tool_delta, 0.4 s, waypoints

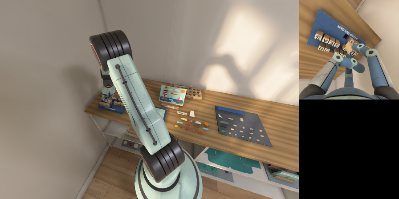R -313 604 591, -24 97 6, -96 -25 16, 26, tips 0 28 102, 17 8 150, -14 7 150. Base. Head -73 46. Camera 728, 0 72 70, 100 0 0

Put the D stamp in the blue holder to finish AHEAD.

R496492534500500500486t500500499i496499499m504499499 B501500500 E500500
